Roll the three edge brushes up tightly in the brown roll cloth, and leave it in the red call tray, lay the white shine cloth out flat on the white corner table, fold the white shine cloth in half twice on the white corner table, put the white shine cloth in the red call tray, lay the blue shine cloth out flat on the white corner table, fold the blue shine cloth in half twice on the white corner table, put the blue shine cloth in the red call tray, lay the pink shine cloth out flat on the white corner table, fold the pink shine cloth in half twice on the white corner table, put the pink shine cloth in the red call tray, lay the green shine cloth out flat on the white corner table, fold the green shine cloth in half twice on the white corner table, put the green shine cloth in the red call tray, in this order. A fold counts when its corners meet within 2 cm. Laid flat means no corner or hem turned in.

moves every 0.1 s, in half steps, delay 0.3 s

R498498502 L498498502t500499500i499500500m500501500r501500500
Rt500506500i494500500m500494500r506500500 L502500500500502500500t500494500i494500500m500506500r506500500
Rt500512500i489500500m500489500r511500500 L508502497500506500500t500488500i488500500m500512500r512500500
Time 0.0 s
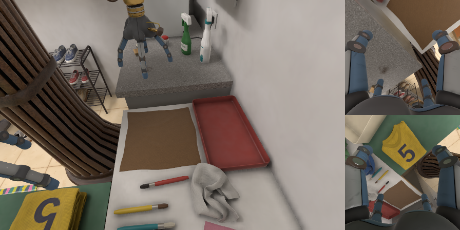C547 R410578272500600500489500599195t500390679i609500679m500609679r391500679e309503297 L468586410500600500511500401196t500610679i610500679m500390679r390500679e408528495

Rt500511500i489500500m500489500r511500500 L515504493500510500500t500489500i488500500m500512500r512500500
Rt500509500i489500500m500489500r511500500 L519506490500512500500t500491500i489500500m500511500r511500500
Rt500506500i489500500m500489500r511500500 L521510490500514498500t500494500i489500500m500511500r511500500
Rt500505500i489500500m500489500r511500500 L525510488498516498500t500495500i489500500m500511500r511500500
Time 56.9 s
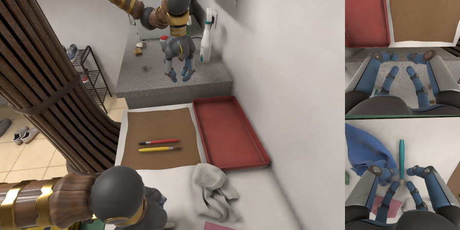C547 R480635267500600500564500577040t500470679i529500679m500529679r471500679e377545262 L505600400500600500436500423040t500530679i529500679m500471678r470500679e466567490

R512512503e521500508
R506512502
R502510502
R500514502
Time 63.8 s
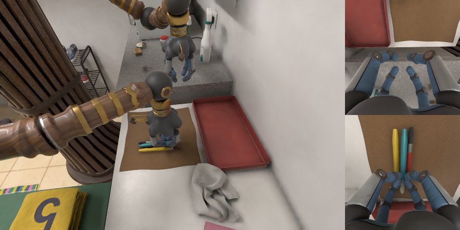C547 R490638339500600500565500576010t500485677i516505677m503515676r487496676e403555282 L505600401500600500436500423040t500530679i529500679m500471678r470500679e466567490

R498502500500498500500
hold
hold
R498500500i488496494m497491495r509504495
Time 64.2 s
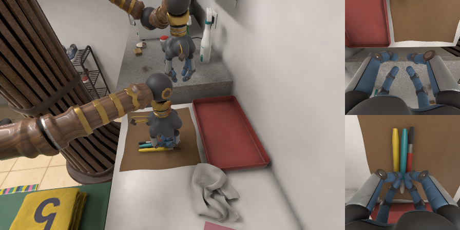C547 R490639339500600500564500577010t500485677i516505677m503515676r487496676e403555283 L505600401500600500436500423040t500530679i529500679m500471678r470500679e466567490

Rt500502498i493496496m497495497r504504497
Rt500495501i503496500m497504501r495504501
Rt500490502i509496501m497509502r488504502
Rt500489503i511496502m497511503r488504503
Rt500492502i509498502
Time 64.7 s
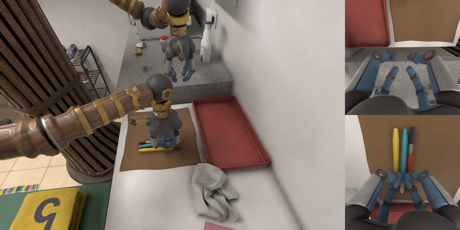C547 R490639339500600500563500577011t500485676i516505677m503516676r486496676e403555283 L505600401500600500436500423040t500530679i529500679m500471678r470500679e466567490

Rt500494501i504499501
Rr499500500
Rt500497501
hold
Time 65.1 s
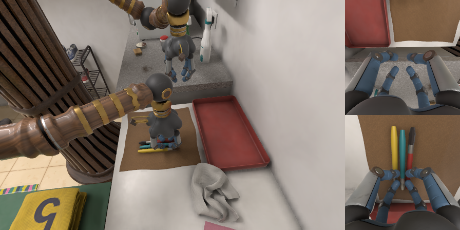C547 R490639339500600500563500577030t500475679i525500679m500525679r475500679e403555283 L505600401500600500436500423040t500530679i529500679m500471678r470500679e466567490

hold
hold
Rt500499501m500502501
hold
Rt500500501
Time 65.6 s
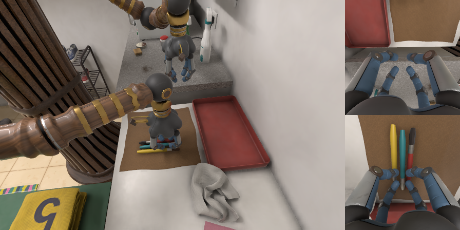C547 R490639339500600500563500577033t500473679i526500679m500526679r474500679e403555283 L505600401500600500436500423040t500530679i529500679m500471678r470500679e466567490

hold
hold
R498494500
R498486500
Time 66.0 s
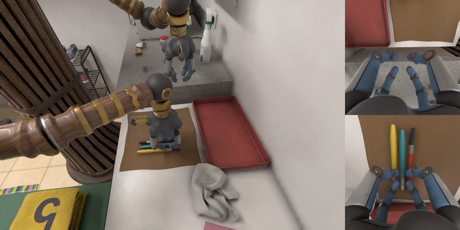C547 R490639339500600500563500577033t500474679i526500679m500526679r474500679e403555283 L505600401500600500436500423040t500530679i529500679m500471678r470500679e466567490

R496480500t500500499
R496476500t500501499m500499499
R496476500
R494480498t500497500i503500500m500502499r497500500
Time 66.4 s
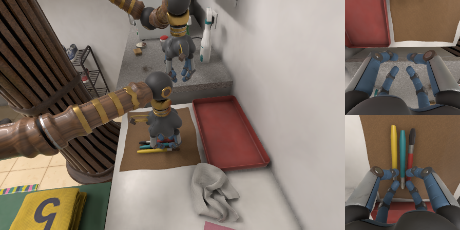C547 R490636339500600500563500577034t500473680i526500679m500527680r474500679e403554282 L505600401500600500436500423040t500530679i529500679m500471678r470500679e466567490

R489484493t500494500i506500500m500506500r494500500e501488492
R483488489
R473490484t500497500
R462490477m500501500
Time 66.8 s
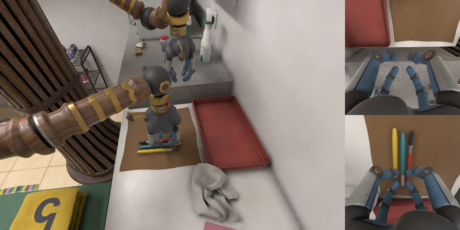C547 R489632338500600500563500577038t500471679i528500679m500528678r472500679e402552280 L505600401500600500436500423040t500530679i529500679m500471678r470500679e466567490

R456490471
R449492468
R445492466
R443492464
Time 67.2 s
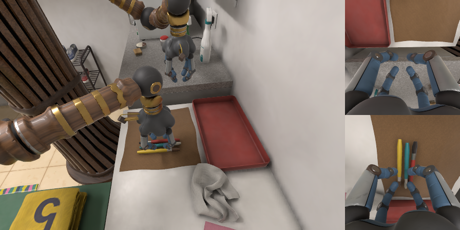C547 R481630333501600500563500577044t500468679i532500679m500532679r468500679e395552275 L505600401500600500436500423040t500530679i529500679m500471678r470500679e466567490

R445494464e454492472
R447494466
R451494470
R456496475
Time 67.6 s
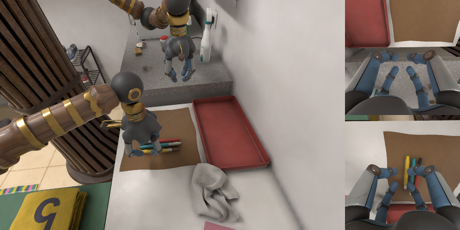C547 R469629325501600500563499577044t500468679i532500679m500532679r468500679e382552268 L505600401500600500436500423040t500530679i529500679m500471678r470500679e466567490

R466496481
R475496486
R487498493
hold
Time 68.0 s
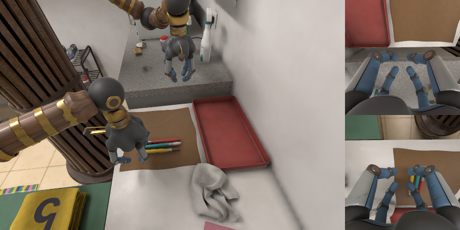C547 R460628319501600500563499577044t500468679i532500679m500532679r468500679e372551263 L505600401500600500436500423040t500530679i529500679m500471678r470500679e466567490

hold
hold
R496498502t500497500i503500500m500503500r497500500 L499500486t500503500i503500500m500497500r497500500e516482495
R496500502t500495500i505500500m500505500r495500500 L499504468t500507500i507500500m500493500r493500500e529464490
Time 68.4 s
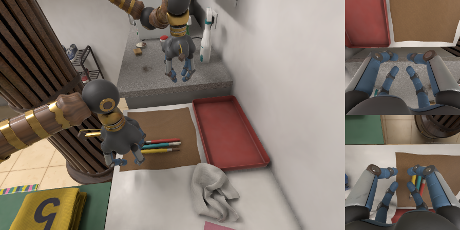C547 R459628318500600500563500577044t500468679i532500679m500532679r468500679e370551263 L505600401500600500436500423040t500530679i529500679m500471678r470500679e466567490

R494502502 L498506454e541450483
R494502502 L500508446e544442478
R492502503 L499508438e546438468
R492504503 L501510432e543440456
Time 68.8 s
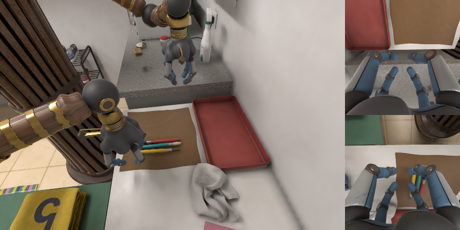C547 R458628319500600500563500577052t500464679i535500679m500536679r465500679e370551263 L505601394500600501436501423050t500535679i535500678m500466678r465500678e472560488

R492504503 L500510428e530460443
R492504505 L500510428e515482435
R490504505 L498514430e505494433
R490504505 L499516434e501496436
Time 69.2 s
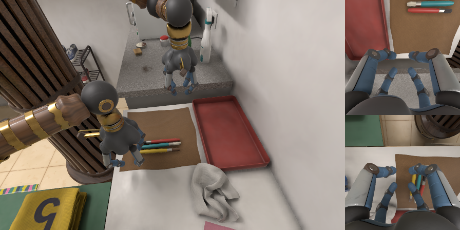C547 R457629319500600500563500577054t500463679i537500679m500537679r464500679e369552263 L506604379500600501436501423053t500537679i536500679m500464678r464500679e481548478

R492504505 L497514436e501494436
R494504504 L497516436e499494436
R494504504 L497520432e495496432
R494506502 L497522432e492494430
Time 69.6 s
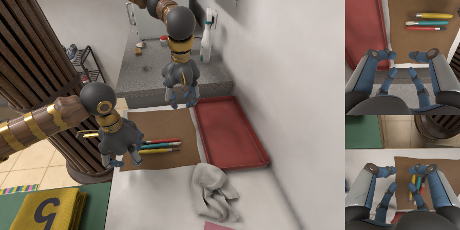C547 R455631319500600500563500577054t500463679i537500679m500537679r464500679e368552263 L506607363500600501436501423053t500537679i536500679m500464678r464500679e482547464

R494506502 L497522432e490494429
R496504502 L497524432498498498500e486494427
R498504504 L497526434e482494429
R498504504 L497526438
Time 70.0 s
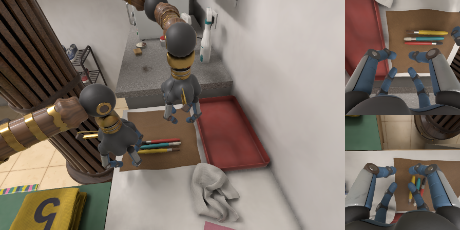C547 R454632319500600500563500577054t500463679i537500679m500537679r464500679e367553263 L506612348499600501436501423053t500537679i536500679m500464678r464500679e480545449

R498506504 L496526444
R498506502 L496528452
R498506502 L497528464
R498506502 L498528474
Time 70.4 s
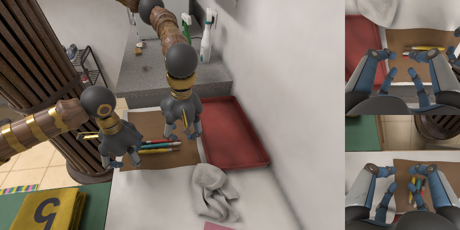C547 R454634320500600500563500577054t500463679i537500679m500537679r464500679e367554263 L505619333499600501437500423053t500537679i536500679m500464678r464500679e476544433

R498506502 L497530482
R498506502 L497530488
R498506504 L497532490
R498506504 L499534492
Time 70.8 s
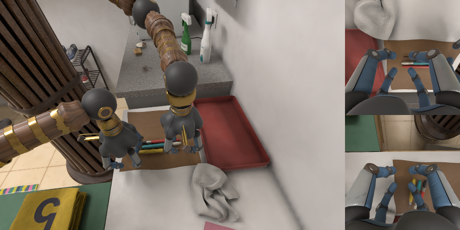C547 R454636320500600500563500577054t500463679i537500679m500537679r464500679e367554264 L505625326500600501437500423053t500537679i536500679m500464678r464500679e472544425

R498506502 L497532492
R498504502 L498528494
R498502502 L498522496
R498502502 L498516500
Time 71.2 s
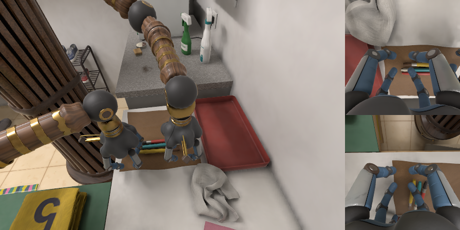C547 R454637320500600500563500577054t500463679i537500679m500537679r464500679e366555264 L505633324500600501437500423053t500537679i536500679m500464678r464500679e469546421

L498508502
hold
hold
hold
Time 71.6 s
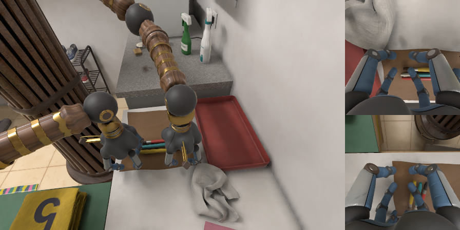C547 R454638320500600500563500577054t500463679i537500679m500537679r464500679e366556264 L505637323500600500437500423053t500537679i536500679m500464678r464500679e467547419

hold
R498502502 L498500502
R498504504 L496504504
R498506504 L494508504
R500508502498500502500 L494512504
R500510502 L494512504
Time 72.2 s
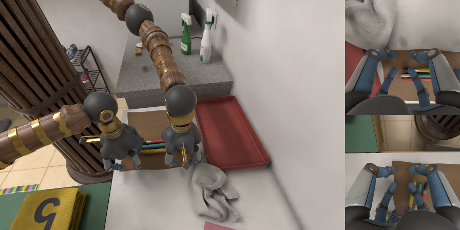C547 R454639320500600500563500577054t500463679i537500679m500537679r464500679e366556265 L505638323500600500437500423053t500537679i536500679m500464678r464500679e467547419

R500508502 L496510506498500500500
R498506502 L496508506
R498504502 L496506504
hold
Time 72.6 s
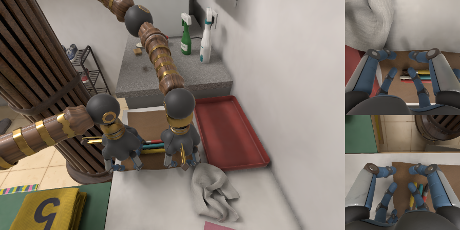C547 R454641320499600500563501577054t500463679i537500679m500537679r464500679e367557265 L504641323500600500437500423053t500537679i536500679m500464678r464500679e466549419

hold
hold
hold
R498500504
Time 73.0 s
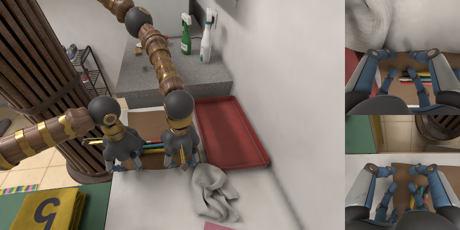C547 R454642320499600500563501577054t500463679i537500679m500537679r464500679e367557266 L504642323500600500437500423053t500537679i536500679m500464678r464500679e466550419

R498502504 L498500504
R498502502 L498502504
R498502500 L498502502
R500504502 L496500502
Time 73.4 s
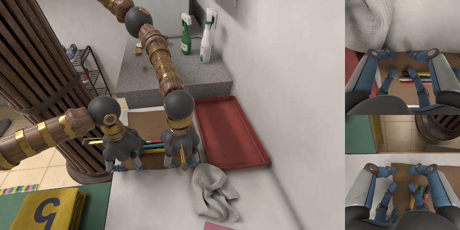C547 R454642320499600500563501577054t500463679i537500679m500537679r464500679e367557266 L504642323500600499437500423053t500537679i536500679m500464678r464500679e466550419

R500504502 L496502502
R498504502 L498504504
Rr499500501 L498506504
R498506502
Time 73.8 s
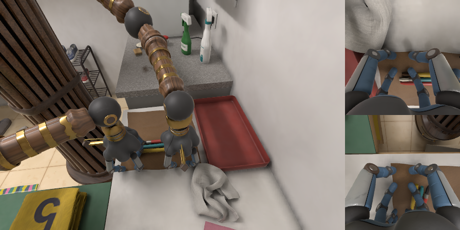C547 R454643320499600499563501577053t500463679i536500679m500536679r464500678e367557266 L504643323500600499437499423053t500536679i536500678m500464678r464500679e465550419

Rr498500501 Li501500501m500499501
L498504504r499500501
R498504502 Lt500501500
Rt500504500i496500500m500496500r503500500 Lt500496500i496500500m500504500r504500500
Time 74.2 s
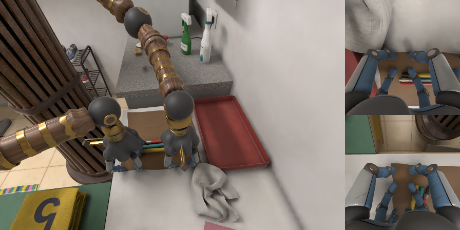C547 R454643320499600499563501577053t500464679i536500678m500536679r464500678e367557266 L504643323500600499437499423053t500536679i536500678m500464678r464500678e465550419

hold
Rt500504500m500496500r504500500 Lt500496500i495500500m500505500r505500500
Rt500504500i496500500m500495500r504500500 L498502504t500495500i496500500m500504500r505500500
Rt500504500i496500500 Li496500500m500504500r505500500
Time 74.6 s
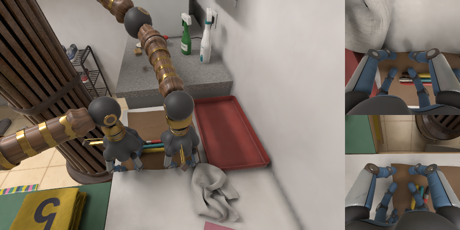C547 R454643320499600499563501577048t500467679i534500678m500535679r465500678e367557266 L504643323500600499437499423048t500534679i533500678m500466679r465500679e465550419

R496506502t500504500m500495500r504500500 L500504502t500495500i496500500m500504500r505499500
Rt500504500i496500500m500495500r504499500 Lt500495500i496500500m500504500r506499500
R496504500t500504500i496500500m501495500 L500504504t500495500i496500501m500504501r506499500
Rt500504500i496500500m501494499r505499500 Lt500494499i496500500m500505500r503499499
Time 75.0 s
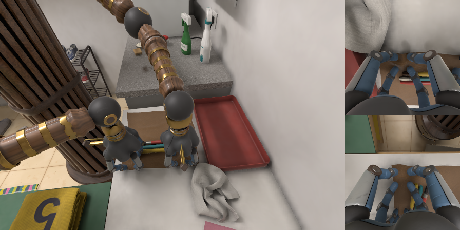C547 R454643320500600500563501577040t500471678i530500678m499531679r468501678e367557266 L503643323499600499437499423039t500530679i529500678m500471679r469501679e465550419

Rt500504500i496500500m501494499r505499500 Lt500494499i495500500m500505500r501499499
Rt500504500i496500500m501494499r505499500 L500504504t500495500i495500500m500506500
Rt500504500i496500500r504499500 Lt500496500i496500500m500505500
Rt500504500i496500500m502494499r505499500 Lt500495500i496500500m500505500
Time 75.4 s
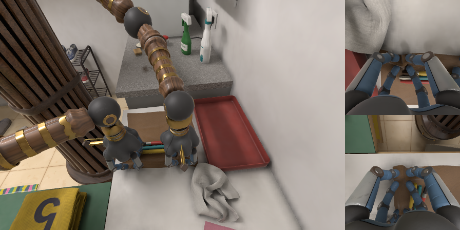C547 R454643320500600500563500577032t500476678i526500679m499528679r473501679e367557266 L504643323500600499437499423027t500523679i524500679m500476679r472501679e465550418

Rt500504500i496500500r505499500 Lt500495500i495500500m500505500
Rt500504500i495500500m502494499r505499500 Lt500495500m500505500
R496504502t500504500i495500500m501494500r499499500 Lt500499500i495500500m500505500
Rt500504500i495500500 L500506506i495500500m500506500
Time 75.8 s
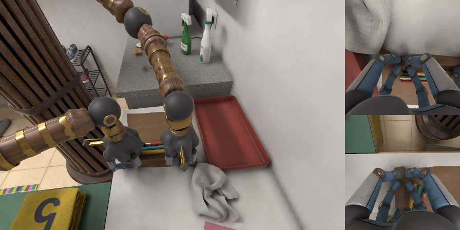C547 R454643320500600500563500577023t500481678i521500679m499524679r476501679e367557266 L503643323500600499437499423017t500519679i518500679m500482679r471501679e465550419

Rt500504500i495500500m500495500 Li495500500m500506500
R496504502t500504500i495500500m500495500 Li495500500m500506500
Rt500504500i495500500m501494500 Li494499499m501506499
Rt500504500i495501500m501494500 L498504504t500497499i497498499m501503499r501500500
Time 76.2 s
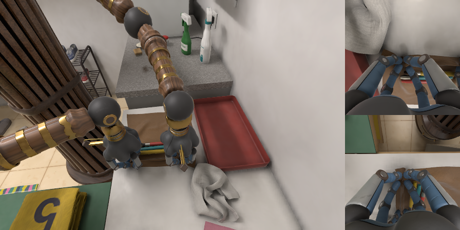C547 R454643320500600499563501577013t500486679i516500679m499519679r475502679e367557266 L503643323500600499436499423011t500519680i514501679m499488680r472500679e465550419

Rt500505500i494501500m501494500 Lt500488494i485497490m502516490r515500493
Rt500505500i494501500m501499500 Lt500479488i472497480m502528479r527500485
R498504500t500506500i498501499m501499499 Lt500474483i464497472m502536471r533500479
Rt500508500 L498504504i465499474m504534473r522500486
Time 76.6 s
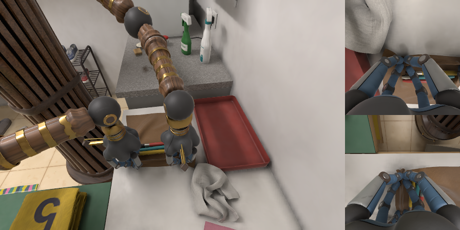C547 R454643320500600500563501577005t500490679i512499680m499514680r475501679e367557266 L504643323500600499437499423008t500517679i512503679m498490680r475500678e465550419

R498504502t500509496i487499493m502487494r508500496 Li466499474
Rt500516489i472498484m501473485r522500489
Rt500523481i459498473m502461474r533499480
Rt500526480i457498470m503460471r528499481 L498504504
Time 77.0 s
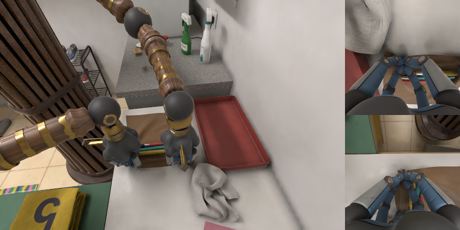C547 R454642320499600499563501577001t500495681i513502681m498516680r476501678e367557266 L504643323500600499437499423003t500514678i510501678m495492678r488502671e465550419

Ri456499470r524500484
R500502500r523500484
hold
hold
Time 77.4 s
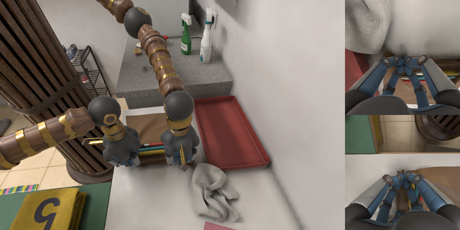C547 R454642320499600500563501577000t500494680i510501681m495512680r488500673e367557266 L504643323500600499437499423003t500514678i510501678m496492678r487502672e465550419

Ri457498468
hold
R498504502
hold
hold
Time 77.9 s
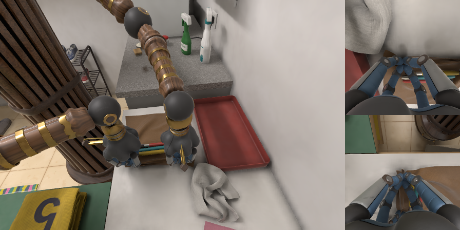C547 R454642320499600500563501577000t500494680i510502682m495511680r488500673e367557266 L504643323500600499437499423003t500514678i510501678m496492678r487502672e465550419

hold
hold
R498502502
hold
hold
R498504502
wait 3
R498502502
hold
hold
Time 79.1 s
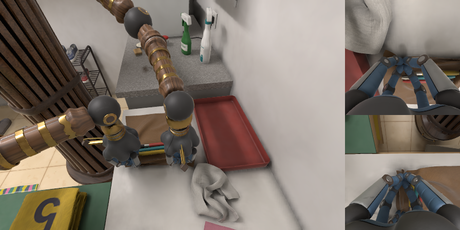C547 R454642320499600500563501577000t500494680i510502682m495511680r488500673e367557266 L504643323500600499437499423003t500514678i510501678m496492678r487502672e465550419

R498504502
hold
hold
hold
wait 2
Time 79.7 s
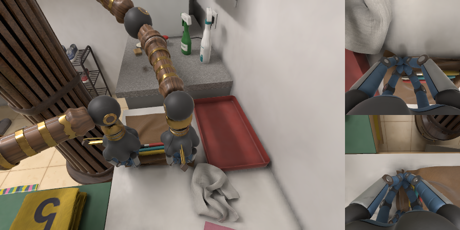C547 R454642320499600500563501577000t500494680i510502682m495511680r488500673e367557266 L504643323500600499437499423003t500514678i510501678m496492678r487502672e465550419

R498500502 L498500504
R500496502 L496496504
R500490502 L496490506
R498486504 L498484506
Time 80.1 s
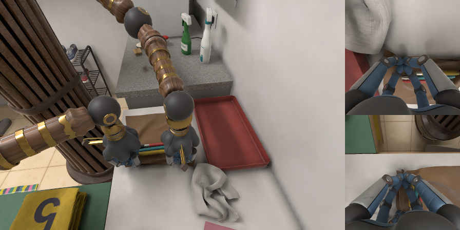C547 R454642320499600500563501577000t500494680i510502682m495511680r488500673e367557266 L504643323500600499437499423003t500514678i510501678m496492678r487502672e465550419

R498484504 L498482506
R498486504 L496482506
R498486506 L497484508
R499486508 L497486510
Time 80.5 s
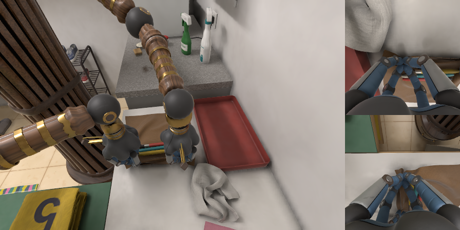C547 R454640320499600499563501577000t500494680i510502682m495511680r488500673e367556265 L503640324500600499437500423003t500514678i510501678m496492678r487502672e466550421

R499486512 L497486512
R499486514500498498500 L497484516
R497486516 L497484516
R497488516 L495488514
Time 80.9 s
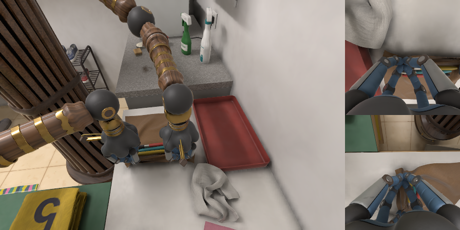C547 R454637321499600499563501577000t500494680i510502682m495511680r488500673e368556265 L503637325500600499437500423003t500514678i510501678m496492678r487502672e468550423

R499490512 L497490512
R499492510502500500500 L499492510
L498494506
hold
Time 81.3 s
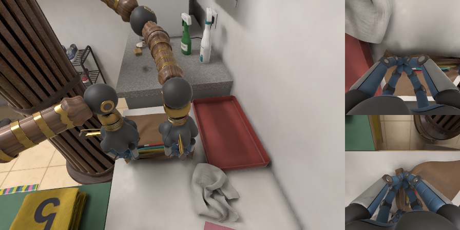C547 R454634324500600499563500578000t500494680i510502682m495511680r488500673e369556265 L503635328500600499437500423003t500514678i510501678m496492678r487502672e469551427

hold
hold
hold
hold
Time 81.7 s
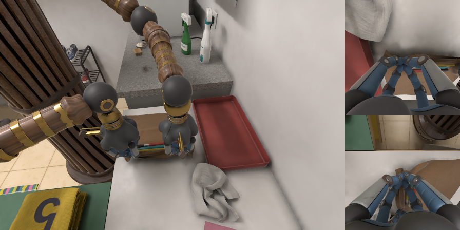C547 R454634325500600500563500578000t500494680i510502682m495511680r488500673e368556265 L503634328500600499437500423003t500514678i510501678m496492678r487502672e469551428

hold
hold
hold
hold
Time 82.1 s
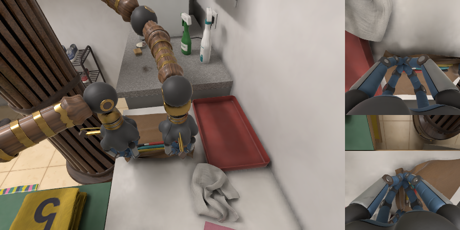C547 R454634325500600500563500578000t500494680i510502682m495511680r488500673e368556265 L503634328500600499437500423003t500514678i510501678m496492678r487502672e470551428

hold
hold
hold
hold
hold
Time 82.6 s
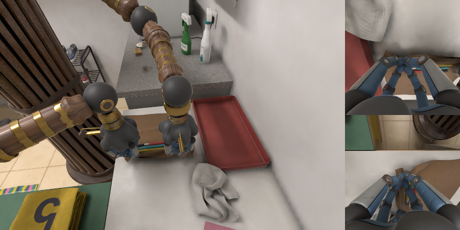C547 R454634325500600500563500578000t500494680i510502682m495511680r488500673e368556265 L503634328500600499437500423003t500514678i510501678m496492678r487502672e470551428

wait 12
R498498506496500500500 L497496508496500500500
R499496512492502499500 L497496512494498500500
R497494516490502499500 L499496518490498499500
R498494520488500499500 L497496518488500499500
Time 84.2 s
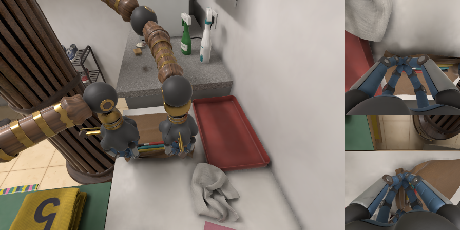C547 R454634324500600500563500578000t500494680i510502682m495511680r488500673e369556265 L502634328500600499437499423003t500514678i510501678m496492678r487502672e470552429

R498496522484500499500 L496496522486500499500e508518548
R496496522484500499500 L496494522486500499500
R496496522484500499500 L496496524484500499500
R496496522482500497500 L496496522484500499500
